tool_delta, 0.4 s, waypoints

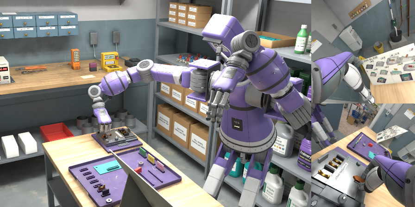R -224 781 1610, 0 100 2, 49 2 -87, 6, tips 15 30 124, 16 59 125, 7 45 63, -10 43 55. L 207 380 969, 0 100 0, 57 0 82, 96, tips 15 12 123, 21 -106 124, 4 -106 125, -13 -107 122. Base. Camera 834, 1 35 94, 100 -4 0

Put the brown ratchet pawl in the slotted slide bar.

R500500500500500500509t500497500i498513500m500497507r500498508 L500500500 B500500500
